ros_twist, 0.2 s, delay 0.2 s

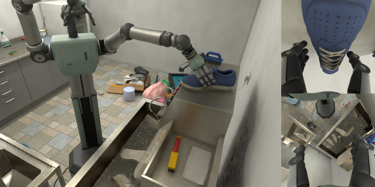R 334 51 1055, 0 0 -100, 0 100 0, 126, tips 0 -75 145, 23 74 147, 0 74 147, -23 74 147. L 724 644 830, 23 61 -76, -91 40 4, 110, tips 0 64 146, 23 -64 148, 0 -64 148, -23 -64 148. Camera 1465 24 1298, -79 27 -54, 31 95 1

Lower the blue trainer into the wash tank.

right_twist: {linear: {x: 0.000, y: 0.000, z: 0.000}, angular: {x: 0.00, y: 0.00, z: 0.00}}
right_gripper: {position: 0.126}
right_thumb: {thumb_x: 0.000, thumb_y: 0.000, thumb_z: 0.000}
right_index: {index_x: 0.000, index_y: 0.000, index_z: 0.000}
right_middle: {middle_x: 0.000, middle_y: 0.000, middle_z: 0.000}
right_ring: {ring_x: 0.000, ring_y: 0.000, ring_z: 0.000}
left_twist: {linear: {x: 0.006, y: 0.012, z: -0.030}, angular: {x: 0.00, y: 0.00, z: 0.00}}
left_gripper: {position: 0.114}
left_thumb: {thumb_x: 0.000, thumb_y: 0.007, thumb_z: -0.002}
left_index: {index_x: 0.000, index_y: 0.000, index_z: 0.000}
left_middle: {middle_x: 0.000, middle_y: 0.000, middle_z: 0.000}
left_ring: {ring_x: 0.000, ring_y: 0.000, ring_z: 0.000}
